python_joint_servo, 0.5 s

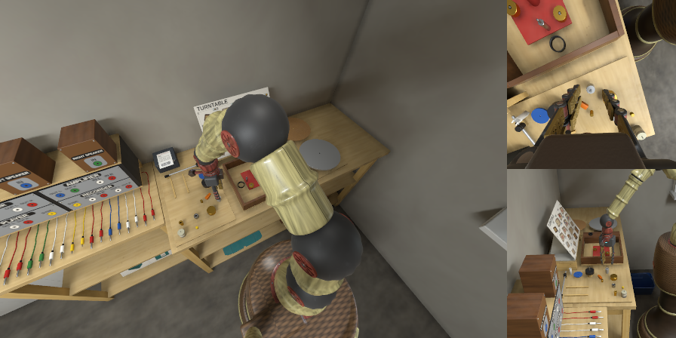R joints -16 10 35 98 -1 37 125, 522 139 110, -1 -1 -100, -95 31 0, 46. Torso joints 277. Base. Camera 45 163 899, 54 -24 -80, -41 -91 0
arm.servo_j([-0.279, 0.181, 0.608, 1.711, -0.013, 0.647, 2.181])
arm.gripper.move(0.046)
torso.move(0.277)
base.move(0.000, 0.000, 0.000)

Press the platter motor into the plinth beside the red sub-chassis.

arm.servo_j([-0.515, 0.177, 0.609, 1.714, 0.002, 0.647, 1.831])
